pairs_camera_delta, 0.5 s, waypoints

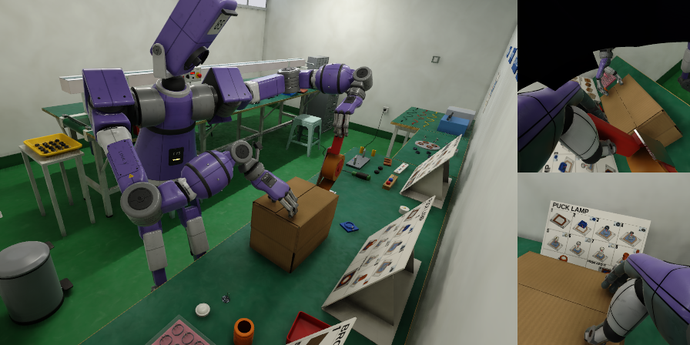R 76 100 928, 24 69 68, 77 29 -57, 66, tips 17 9 125, 21 89 126, 4 90 125, -11 92 121. L 299 -145 1076, -6 95 30, 63 -20 75, 16, tips 15 -27 124, 20 -59 125, 5 -58 126, -12 -48 119. Base. Camera 1522, 8 -88 -46

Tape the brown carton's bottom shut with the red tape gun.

R: position x=-1 y=+6 z=+3 rotation rx=+0.5 ry=-0.2 rz=+0.5 grip=+7 thumb thumb_x=-2 thumb_y=-5 thumb_z=+0 index index_x=+0 index_y=+2 index_z=+0 middle middle_x=+0 middle_y=+0 middle_z=+0 ring ring_x=-1 ring_y=+0 ring_z=+1 | L: position x=-16 y=+5 z=-13 rotation rx=-2.0 ry=+2.0 rz=+1.6 grip=-15 thumb thumb_x=+3 thumb_y=-32 thumb_z=-12 index index_x=+0 index_y=+21 index_z=-10 middle middle_x=+0 middle_y=+10 middle_z=-4 | base forward=+0 left=+0 turn_left=+0.0
